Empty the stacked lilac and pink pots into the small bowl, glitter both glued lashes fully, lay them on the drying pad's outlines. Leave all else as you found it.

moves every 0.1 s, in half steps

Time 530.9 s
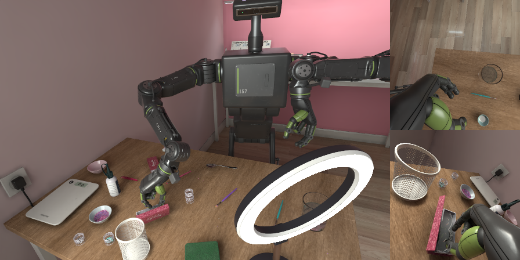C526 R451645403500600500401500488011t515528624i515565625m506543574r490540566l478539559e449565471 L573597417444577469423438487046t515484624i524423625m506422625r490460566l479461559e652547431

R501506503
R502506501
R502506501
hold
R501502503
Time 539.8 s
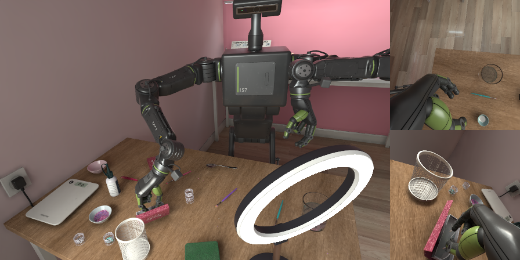C526 R448644400500600499406500465011t515528624i515565625m506543574r490540566l478539559e446565475 L573597417444577468423438487046t515484624i524423625m506422625r490460566l479461559e652546431

R505488509500512500500
R507488509500514500500
R509486510500516500500
R507486509500516500500
R506490507
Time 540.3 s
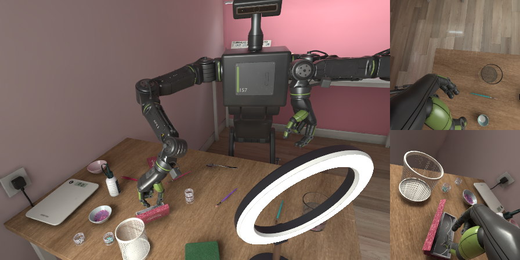C526 R450642402500600499403500477011t515528624i515565625m506543574r490540566l478539559e447564474 L573597417444577468423438487046t515484624i524423625m506422625r490460566l479461559e652546431

R503496503
hold
hold
R503504503501508503500t500499500i500502500
R505508504501514503500
R506510502500516500500
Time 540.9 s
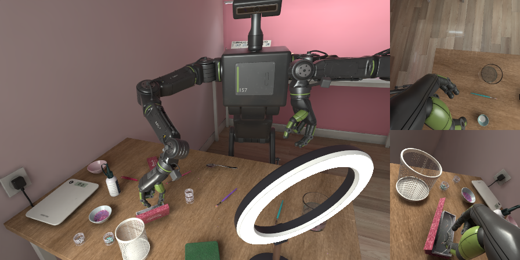C526 R450643403499600500402499483012t515527624i515566625m506543574r490540566l478539559e448565472 L573597417444577468423438487046t515484624i524423625m506422625r490460566l479461559e652546431

R503508503500514500500
R503504503500508500500
R501500503
hold
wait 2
R499500502
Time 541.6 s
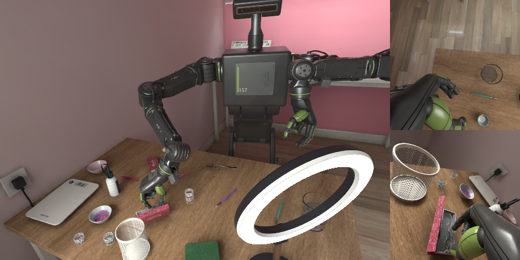C526 R451644403500600500401500489013t515527624i515567625m506543574r490540566l478539559e449566471 L573597417444577468423438487046t515484624i524423625m506422625r490460566l479461559e652546431

R499504502
R501506503
R501504503
R501502503
R499502502
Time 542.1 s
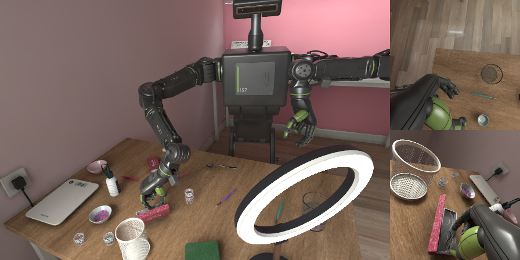C526 R451646403500600500401500489013t515527624i515567625m506543574r490540566l478539559e449567471 L573597417444577468423438487046t515484624i524423625m506422625r490460566l479461559e652546431

hold
R501500503
hold
R501500503
R502500501
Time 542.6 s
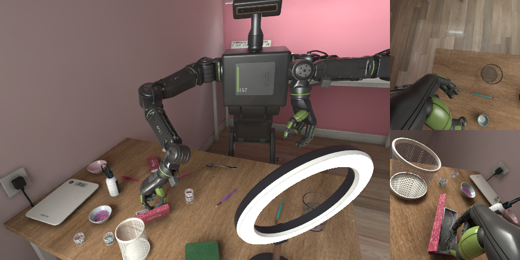C526 R450647403500600500401500489013t515527624i515567625m506543574r490540566l478539559e450568471 L573597417444577468423438487046t515484624i524423625m506422625r490460566l479461559e652546431

R502502501
hold
hold
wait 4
Ri499501501
Rt500502500
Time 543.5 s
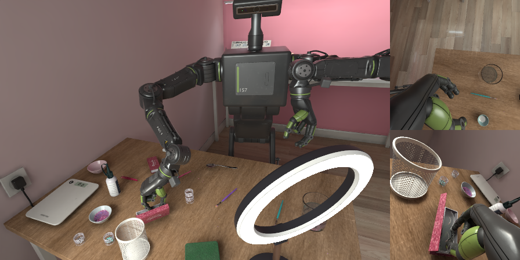C526 R451647403500600500401500489013t515527624i515567625m506543574r490540566l478539559e450568471 L573597417444577468423438487046t515484624i524423625m506422625r490460566l479461559e652546431

R499498502t500505500i500496500
R499498502i500493500
Rt500501500i500497500
Rt501503499i501496499m500500499r500500499l501500499
Rm500500498r500500498l501500498
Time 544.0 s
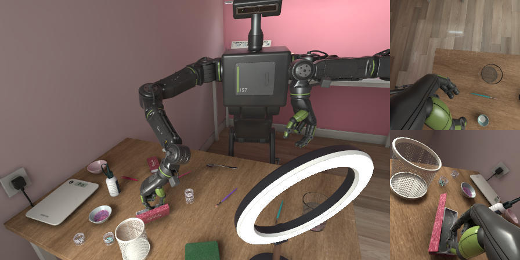C526 R450647403500600500401500489009t514530624i515564626m506543574r490540566l479539559e450568471 L573597417444577468423438487046t515484624i524423625m506422625r490460566l479461559e652546431

Rm500500497r500500497
Rl500500498
Rm500500498r500501498
hold
hold
hold
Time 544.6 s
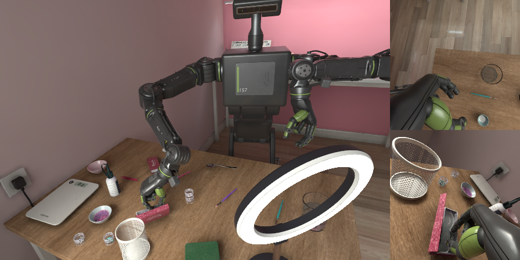C526 R450647403500600500401500489005t515532624i516561625m506544571r490541562l479539557e450568471 L573597417444577468423438487046t515484624i524423625m506422625r490460566l479461559e652546431

R501496503
R501494503
R500492500
R500492500
R501490503t500501500l500501500
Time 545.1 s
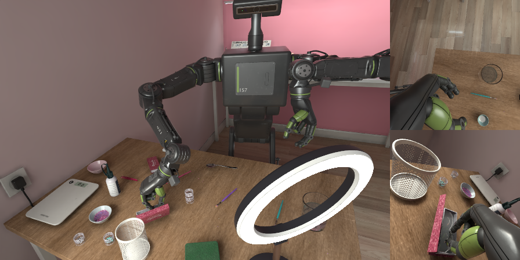C526 R450646403500600500401500489004t515532624i516560625m506543570r490541562l479539557e449567471 L573597417444577469423438487046t515484624i524423625m506422625r490460566l479461559e652546431

R501490503
R500492500t500499500m500500504r500499503l500500503
Rt500501500i500499500m500500502r500499502l501499502
R501496503m500500501r500500501l501500500
R501496503t500501500m500500498r500501499
Rt499499500i499501500m500500502r500500502l500500501
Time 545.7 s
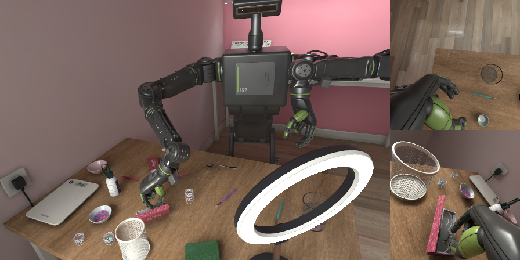C526 R451645403500600500401500489003t515533624i516560625m506543572r490540564l479539558e449567471 L573597417444577468423438487046t515484624i524423625m506422625r490460566l479461559e652546431

Rt500501500i500499500m500500501r500500501l500500501
R500496500500494500500t500500501i499500500
R499496497500486500500t500498500i500502500
R498494495500480500500t500495500i499505500m500500501r500500501l500500501
R499494493500480500500t500495500i500505500
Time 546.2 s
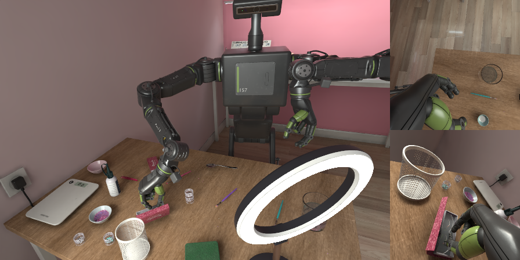C526 R450644402500600500402500478007t515531624i515563625m507543574r490541566l479539559e448566473 L573597417444577468423438487046t515484624i524423625m506422625r490460566l479461559e652546431

R497496492500482500500
R496496494500484500500
R496498494498486499500
R497500492498488499500
R499500493500490500500
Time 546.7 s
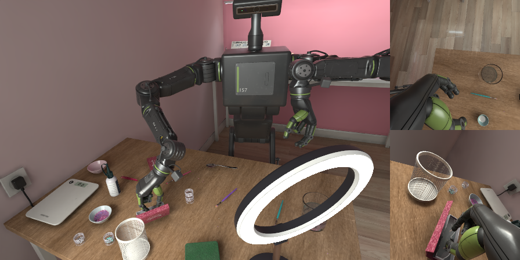C526 R449644400500600500406500466011t515528624i516565625m507543574r490541566l479539560e446566474 L573597417444577468423438487046t515484624i524423625m506422625r490460566l479461559e652546431

R499500493500490500500
R498500495500492500500
hold
hold
R501498503
R501500503
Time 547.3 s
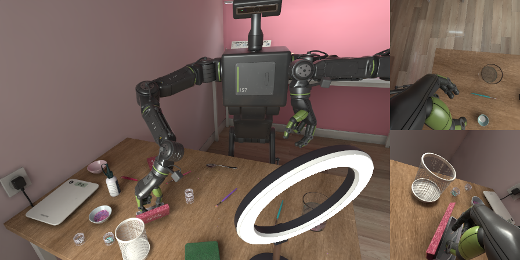C526 R448645398500600500408500461011t515528624i516565625m507543574r490541566l479539560e446566475 L573597417444577468423438487046t515484624i524423625m506422625r490460566l479461559e652546431

R501502503
R501502503
R501502503
hold
R502500501
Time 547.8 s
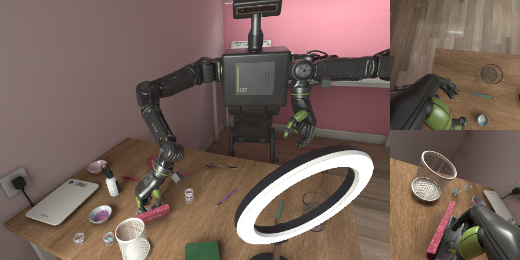C526 R448646399500600500408500461011t515528624i516565625m507543574r490541566l479539560e446567475 L573597417444577468423438487046t515484624i524423625m506422625r490460566l479461559e652546431

hold
hold
R503498503
hold
R500498504
R500498504
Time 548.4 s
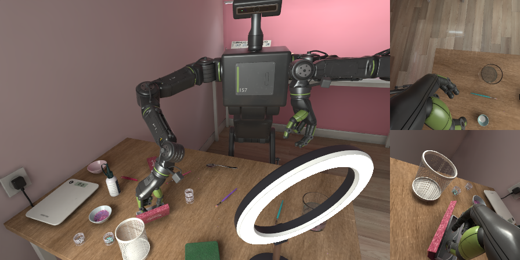C526 R449646399500600500408500461011t515528624i516565625m507543574r490541566l479539560e446567475 L573597417444577468423438487046t515484624i524423625m506422625r490460566l479461559e652546431

R502498505
R502498505
R502498505
R502496505
R502496505
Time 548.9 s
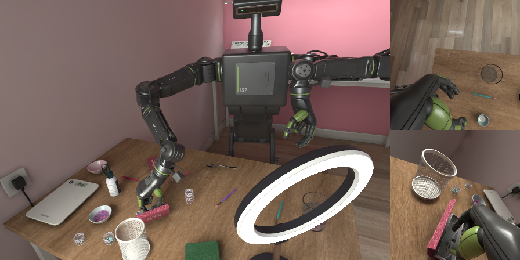C526 R449646400500600500408500461011t515528624i516565625m507543574r490541566l479539560e446567475 L573597417444577468423438487046t515484624i524423625m506422625r490460566l479461559e652546431

hold
R502498505
hold
hold
hold
R500496500
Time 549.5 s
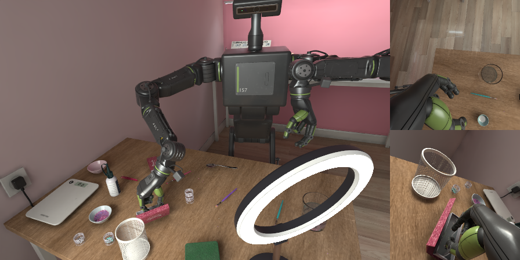C526 R449646400500600500408500461011t515528624i516565625m507543574r490541566l479539560e446567476 L573597417444577468423438487046t515484624i524423625m506422625r490460566l479461559e652546431

R500492500
R500490500500502500500
R502492501500506500500
R505492504498510499500
R506490507500512500500e505492493
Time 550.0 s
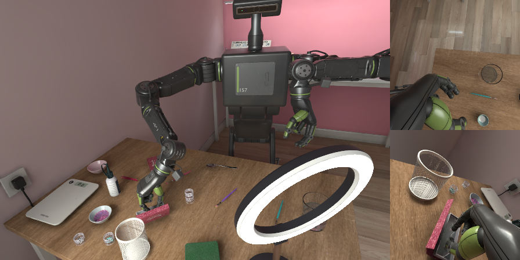C526 R449645401500600500406500466011t515528624i516565625m507543574r490541566l479539560e446566475 L573597417444577469423438487046t515484624i524423625m506422625r490460566l479461559e652546431

R505488509500516500500
R507488509499518502500
R511490511500520500500
R509492510500520500500
R504494506500512500500
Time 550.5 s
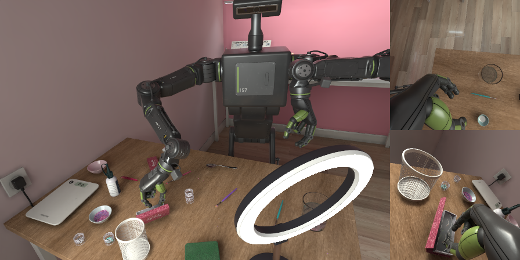C526 R451643403500600499402500482011t515528624i516565625m507543574r490541566l479539560e448566473 L573597417444577468423438487046t515484624i524423625m506422625r490460566l479461559e652546431

R503496503
hold
hold
R501500503499506502500t500498500i499502500
R502504501501510503500
R502506501501512503500
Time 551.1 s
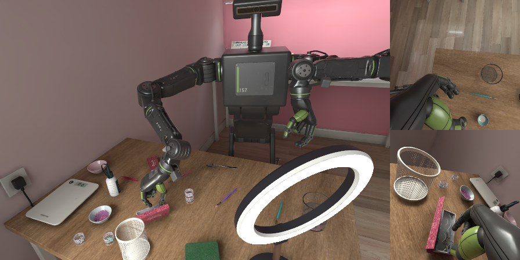C526 R451643403499600500401499487012t515527624i515566625m507543574r490541566l479539560e449566472 L573597417444577468423438487046t515484624i524423625m506422625r490460566l479461559e652546431

R502504501499512502500
hold
R502498501499502502500
hold
hold
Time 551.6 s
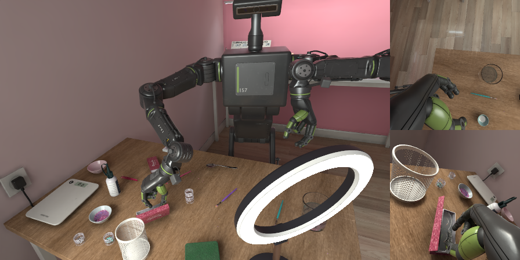C526 R452644403498600500400498493013t515526624i515566625m507543574r490541566l479539560e450567470 L573597417444577468423438487046t515484624i524423625m506422625r490460566l479461559e652546431

hold
R501500503
R501504503
R499506502
R500504500
R502504501
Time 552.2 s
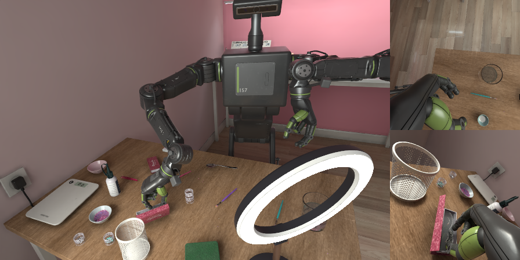C526 R452646402498600500400498493013t515526624i515566625m507543574r490541566l479539560e451568470 L573597417444577468423438487046t515484624i524423625m506422625r490460566l479461559e652546431

R501504503
R501502503501502498500
R499500502
R500500500500500500500
hold
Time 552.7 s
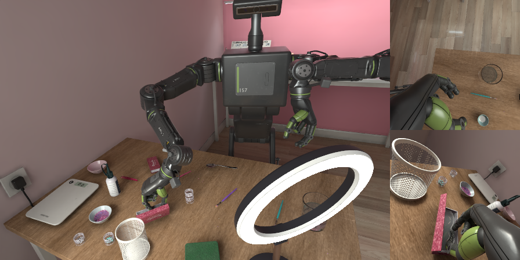C526 R452647402499600500400499493013t515526624i515566625m507543574r490541566l479539560e451569470 L573597417444577468423438487046t515484624i524423625m506422625r490460566l479461559e652546431

R501500503
hold
hold
R499500502
hold
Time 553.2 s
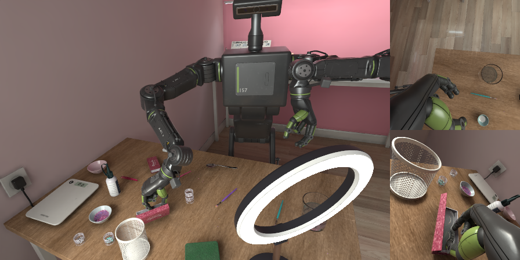C526 R451647403499600500400499493013t515526624i515566625m507543574r490541566l479539560e451569470 L573597417444577468423438487046t515484624i524423625m506422625r490460566l479461559e652546431

R502500501
R502498501
hold
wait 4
Rt500505500i500497500
hold
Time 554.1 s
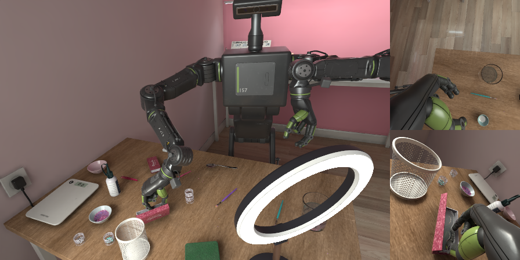C526 R452647403499600500400499493013t515527624i515566625m507543574r490541566l479539560e451569470 L573597417444577468423438487046t515484624i524423625m506422625r490460566l479461559e652546431

Ri500497500
Rt500504500i500496500
hold
Rt500501500i500499500
Rt501502499i501498499m500500498r500500498l500500498
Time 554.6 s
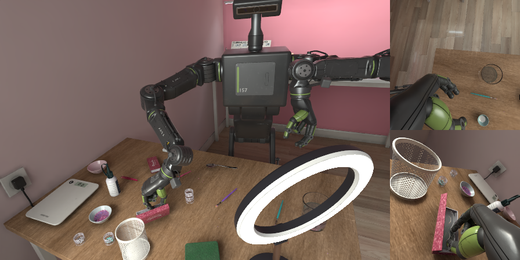C526 R452647402499600500400499493007t515532624i515563625m507543574r490541566l479539560e451569470 L573597417444577468423438487046t515484624i524423625m506422625r490460566l479461559e652546431

Rm500500497r500500497
Ri500498499m500500497l500500497
Rm500500497r500500498
Rr500500498
Rl501500499
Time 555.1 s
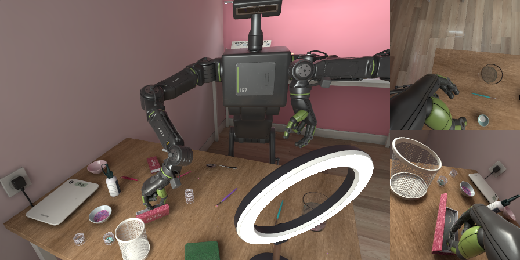C526 R452647402499600500400499493005t515533624i515562625m507544570r490540562l478539556e451569470 L573597417444577468423438487046t515484624i524423625m506422625r490460566l479461559e652546431

hold
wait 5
R501498503
hold
R500498504
hold
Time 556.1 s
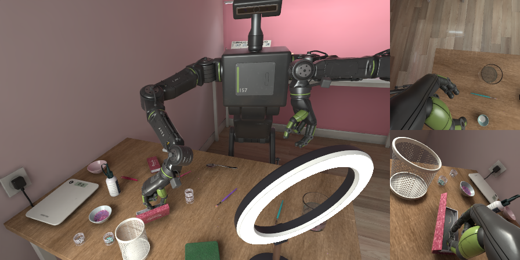C526 R452647403499600500400499493005t515533624i515562625m507544570r490540562l479539556e451569470 L573597417444577468423438487046t515484624i524423625m506422625r490460566l479461559e652546431

R500496504
hold
hold
hold
Rm500500499
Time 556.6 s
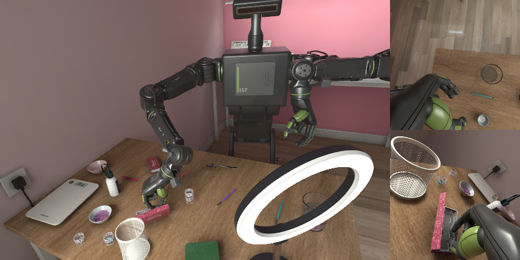C526 R452647403499600500400499493005t515533624i515562625m507544570r490540562l479539556e451569470 L573597417444577468423438487046t515484624i524423625m506422625r490460566l479461559e652546431

hold
hold
Rt500502500i500499500r500501499
Ri500498500m500500499l500501499
hold
